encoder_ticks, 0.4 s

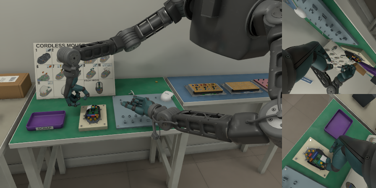R joints 48 23 -45 65 47 -93 39, 576 -198 72, -60 16 -78, 76 -17 -62, 12, tips 17 28 106, 17 66 107, 7 43 74, -10 41 65. L joints 47 42 -97 105 44 15 -105, 429 -53 115, 76 -64 8, 59 74 33, 3, tips 15 -34 124, 16 -60 126, 7 -44 74, -10 -40 66. Torso joints 424. Base. Camera 710 618 587, -40 -77 -50, -90 44 5
2593,2312,1531,2785,2587,994,2492,12,17,28,106,17,66,107,7,43,74,-10,41,65,2588,2525,942,3240,2546,2223,852,3,15,-34,124,16,-60,126,7,-44,74,-10,-40,66,424,0,0,2048

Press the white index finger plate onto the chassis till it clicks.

2512,2395,1513,2981,2513,1063,2587,5,17,33,106,17,61,107,7,43,73,-10,41,65,2586,2525,943,3241,2547,2222,850,3,15,-34,124,15,-59,126,7,-44,74,-10,-40,66,423,0,0,2048
